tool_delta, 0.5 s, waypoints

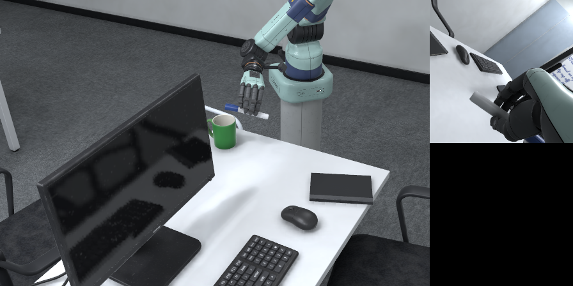R 67 933 1625, -21 83 -52, 10 -51 -85, 12, tips 14 33 124, 21 60 126, 4 59 125, -12 58 122, -28 56 109. Camera 1809, -3 54 84, 100 6 0

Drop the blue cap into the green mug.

R483496503502505509489t501523492i499486495m500494497r500496498l500500500
